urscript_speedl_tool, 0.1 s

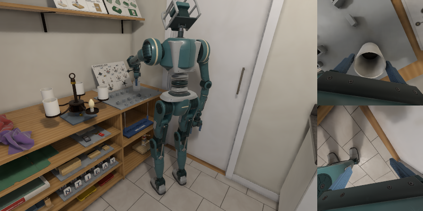R 419 939 1506, 0 100 0, 88 0 48, 110. L -209 532 1755, 1 100 0, -7 0 100, 88. Base. Camera 1421, 2 41 91, 100 -5 0

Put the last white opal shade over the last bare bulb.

speedl(in_tool([0.000, 0.000, 0.000, 0.00, 0.00, 0.00]), a=5) # right
rq_move(0) # right
speedl(in_tool([0.000, 0.000, 0.000, 0.00, 0.00, 0.00]), a=5) # left
rq_move(102) # left
set_base([0.000, 0.000, 0.00])
